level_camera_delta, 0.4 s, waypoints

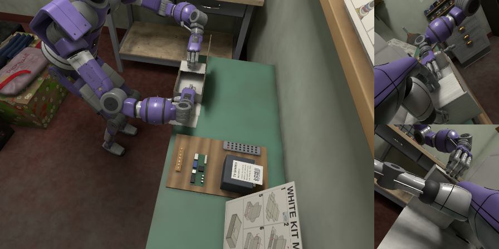R 47 928 817, 11 88 45, 16 -47 87, 88, tips 122 2 33, 21 105 124, 2 106 125, -13 105 122. L 63 839 994, -1 97 -26, 12 26 96, 47, tips 15 -16 125, 21 -78 125, 4 -78 125, -13 -79 122. Base. Camera 1674, 4 81 58, 100 -5 0

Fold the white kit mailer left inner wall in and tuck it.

R498509498499500502485t500498499i499495502m501492501r500500500 L522520495507503484499t501500500i500499500m500499500r500500500 B500500500
